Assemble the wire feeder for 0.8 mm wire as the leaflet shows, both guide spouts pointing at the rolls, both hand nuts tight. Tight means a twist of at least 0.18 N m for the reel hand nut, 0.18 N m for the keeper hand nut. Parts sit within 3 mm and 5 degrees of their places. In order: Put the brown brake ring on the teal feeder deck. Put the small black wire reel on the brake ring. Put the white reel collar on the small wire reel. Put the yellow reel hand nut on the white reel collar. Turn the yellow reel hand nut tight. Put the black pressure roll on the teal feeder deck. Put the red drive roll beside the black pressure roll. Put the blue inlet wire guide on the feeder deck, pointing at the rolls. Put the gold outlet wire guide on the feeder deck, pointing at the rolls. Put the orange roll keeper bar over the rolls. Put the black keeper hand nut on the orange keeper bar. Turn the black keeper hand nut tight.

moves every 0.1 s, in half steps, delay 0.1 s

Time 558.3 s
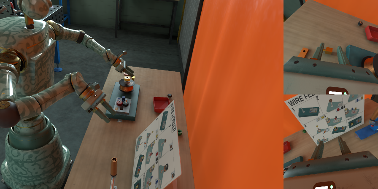C533 R483668462576559474468501405047e396639420 L506708634582558502503500400043e404663678

L506530501
L500516500
hold
hold
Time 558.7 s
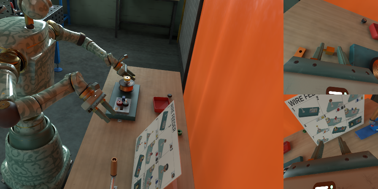C533 R483668462576559474468501405047e396639420 L507713635582557502503500400043e405667676

L499498502500500500460
L499500502500500500460
L500500500500500500477
hold
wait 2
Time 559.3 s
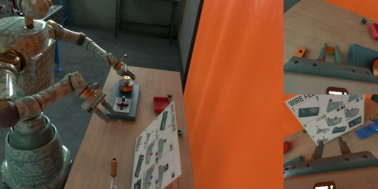C533 R483668462576559474468501405047e396639420 L507713635582557502503500400023e405667676

L485480499
L467458494
L450442480
L439438462
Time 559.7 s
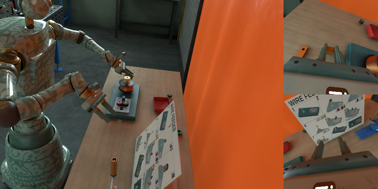C533 R483668462576559474468501405047e396639420 L503708634582558502503500400023e403664678

L434450441501502498500
L435466426
L437476418500504500500
L437480414
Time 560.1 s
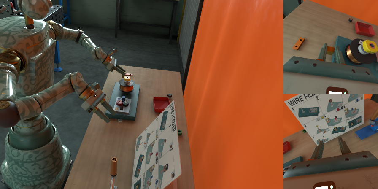C533 R483668462576559474468501405047e396639420 L488698620582557502502500400023e402662679

L442482410500502500500
L448480406500502500500
L461480404500504500500
L473480399498504499500
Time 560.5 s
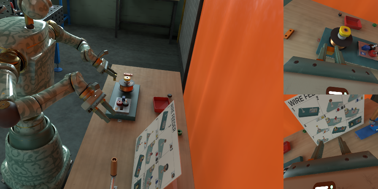C533 R483668462576559474468501405047e396639420 L476695600582558500500500400023e407674670

L488480396498504499500
L503480394
L517482398500502500500
L527482399498504499500
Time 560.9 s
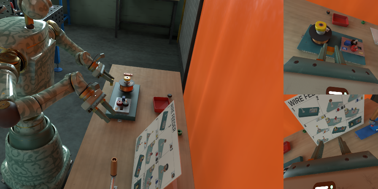C533 R483668462576559474468501405047e396639420 L475691577582557498497500400023e417688647

L537484402497504501500
L542484405
L547484405498504499500
L546488407498506499500
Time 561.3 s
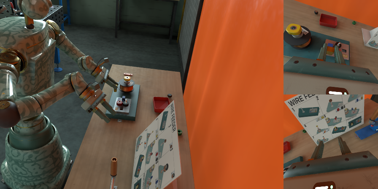C533 R483668462576559474468501405047e396639420 L483687555582558496496499400023e427689623

L543506412
L539528423
L526546453498502499500
L510554481
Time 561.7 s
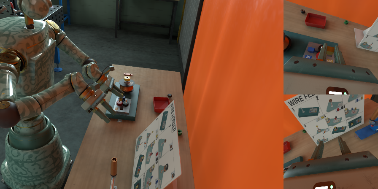C533 R483668462576559474468501405047e396639420 L492690537582557495494499400023e434683608

L502544496
L501528503
L499514502
hold
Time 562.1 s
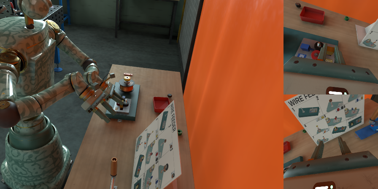C533 R483668462576559474468501405047e396639420 L493699536582557494493499400023e434683608

hold
L499498502
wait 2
L500502500
L501504498503502499500
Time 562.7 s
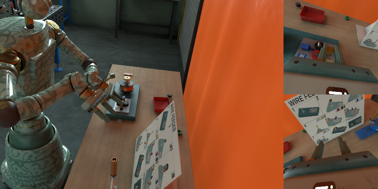C533 R483668462576559474468501405047e396639420 L493699536582557494493499400023e433684609

L499506497
L499508497
L498510499
L498512499
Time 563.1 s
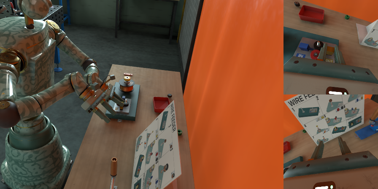C533 R483668462576559474468501405047e396639420 L494701535582557494492500400023e434684609

L499516502
L499516502
L500510500
L498502499
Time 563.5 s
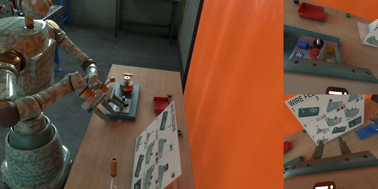C533 R483668462576559474468501405047e396639420 L494704535582557494492500400023e433684609

hold
hold
L498502499500500500510
hold
L500500500
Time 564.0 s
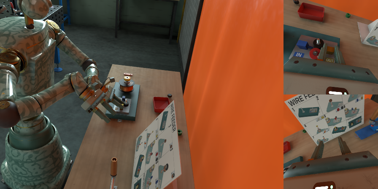C533 R483668462576559474468501405047e396639420 L493705535582557494492500400031e433684609

hold
L494486503
L482466504
L470446513e499502506
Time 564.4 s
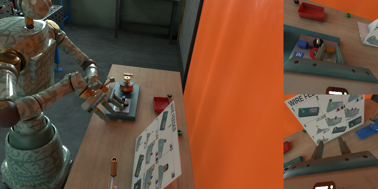C533 R483668462576559474468501405047e396639420 L493704535582557494492500400033e433684609

L461432531
L458440557500500500500
L462466584502500501500
L469488599502500501500
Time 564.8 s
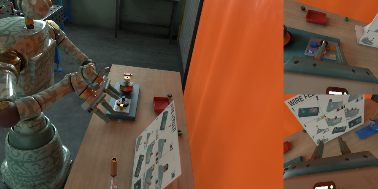C533 R483668462576559474468501405047e396639420 L485691542582557493492500400033e431687613

L474504602
L478514604501500503503
L480516605
L482516604
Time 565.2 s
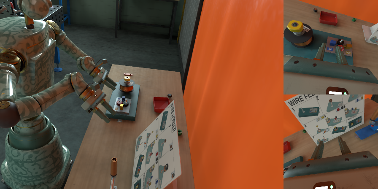C533 R483668462576559474468501405047e396640420 L479691564581558492491500400036e425689634

L487516604
L491516604501500503500
L496516605
L500516605501500503503
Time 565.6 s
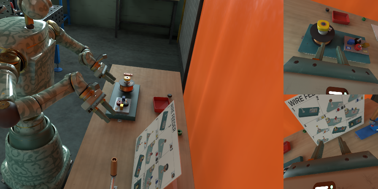C533 R483668462576559474468501405047e396639420 L476695587580559492491500400036e415681659

L506516603
L511514601501500503500
L516514600
L523514601
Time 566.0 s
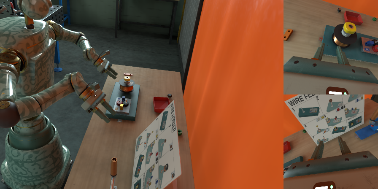C533 R483668462576559474468501405047e396639420 L478699610579561493491500400039e402664679

L525514600499502502500
L525516600501502503500
L526514598
L528514595499500502503
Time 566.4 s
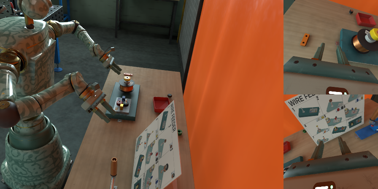C533 R483668462576559474468501405047e396639420 L483702633578562492490500400039e392648687

L527514592
L522512580
L516508559
L509504534502500501500
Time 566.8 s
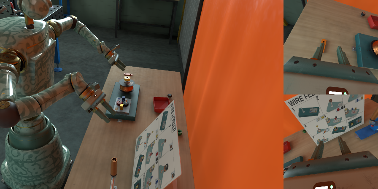C533 R483668462576559474468501405047e396639420 L489705653578562492490500401042e388641689

hold
L500498500500500500500
L500498500
hold
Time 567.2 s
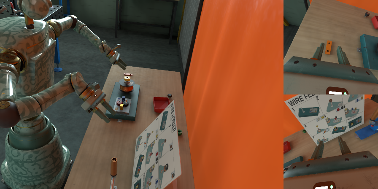C533 R483668462576559474468501405047e396639420 L490706657577563492490500401042e388641689

hold
hold
L510514499
L523528499
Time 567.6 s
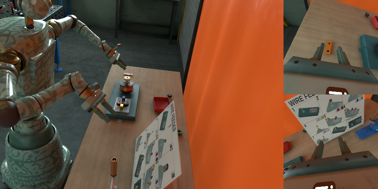C533 R483668462576559474468501405047e396639420 L491706658577563492490500401042e388641689

L531540501
L531546501
L519542499500500500500
L505532498
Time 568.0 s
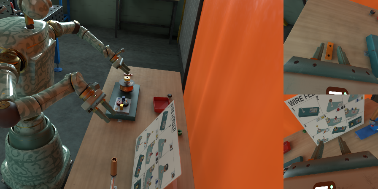C533 R483668462576559474468501405047e396640420 L497716657577563492490500401042e393650686

L500516500
hold
hold
L500500500500500500460
L500500500500500500460
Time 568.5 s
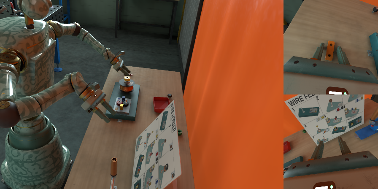C533 R483668462576559474468501405047e396639420 L498719657577563492490500401042e394653685

L498500499500500500469
hold
hold
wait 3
L493476501
